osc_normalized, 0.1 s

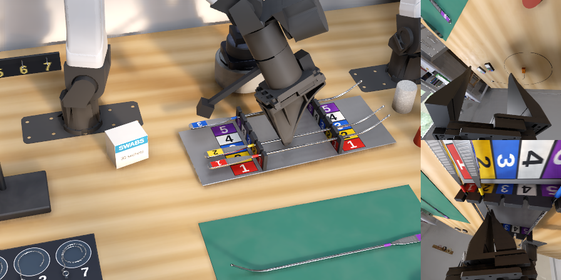R 207 9 27, 29 41 -86, -94 -6 -35, 3. L 319 299 106, 52 0 -86, -56 75 -34, 75. Camera 978 -342 785, -71 21 -67, 26 97 3

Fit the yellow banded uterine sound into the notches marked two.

[-0.001, 0.002, -0.001, 0.002, 0.005, 0.002, 0.58, 0.000, 0.000, 0.000, 0.000, 0.000, 0.000, -1.00]
